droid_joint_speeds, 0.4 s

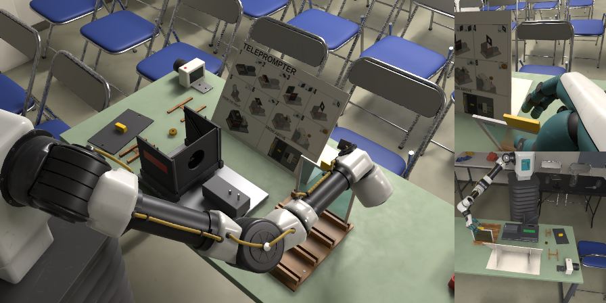R joints 27 49 60 85 -59 3, 545 -510 188, 24 65 -72, 94 -34 0, 30, tips 15 25 124, 23 70 125, 6 70 125, -10 40 66, -22 39 60. Torso joints 442. Base. Camera -340 -591 1067, 66 28 -69, 39 -92 0

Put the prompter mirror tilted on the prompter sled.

[0.00, 0.00, 0.00, 0.00, 0.00, 0.00, 0.79, 0.001, 0.010, 0.000, -0.001, -0.015, 0.002, 0.000, -0.010, 0.000, 0.000, 0.000, 0.000, 0.000, 0.000, 0.000, 0.000, 0.000, 0.000, 0.000]
